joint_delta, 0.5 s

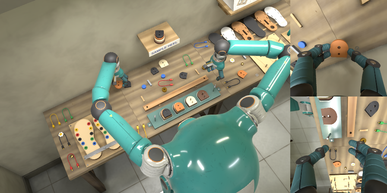R joints 76 92 -49 128 98 -89 57, 380 -301 143, 0 -1 -100, 100 0 0, 50, tips 0 -34 145, 12 33 147, -12 33 146. L joints 102 44 -80 60 -84 83 98, 625 170 74, -1 -2 -100, 50 87 -2, 42, tips 0 31 145, 12 -28 146, -12 -28 147. Torso joints 436. Base. Camera -218 351 1475, 44 -17 -88, -46 -88 -6

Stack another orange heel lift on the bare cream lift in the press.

R501499500500500499501501t500500500i500500500m500500500 L500500500499500500499485t500490498i500509498m500509498 B498433500
